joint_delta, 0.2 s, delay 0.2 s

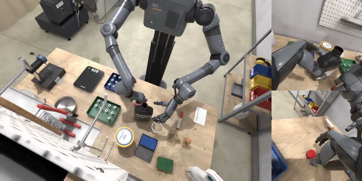R joints 64 26 -75 65 110 -60 -75, 556 20 62, 0 0 -100, -37 93 0, 66, tips 17 6 124, 27 88 125, 6 88 124, -13 41 67. L joints 12 48 -32 105 37 -28 77, 623 162 164, 21 -76 -61, -96 -27 1, 90, tips 17 7 124, 28 -100 125, 6 -100 125, -17 -100 121. Torso joints 843. Camera 964 148 943, -47 -17 -87, -40 92 4

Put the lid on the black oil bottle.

R495492500488495504493497t500502500i500497500m500497500r500500500 L500501500500502501499499t500500500i500500500m500500500r500500500
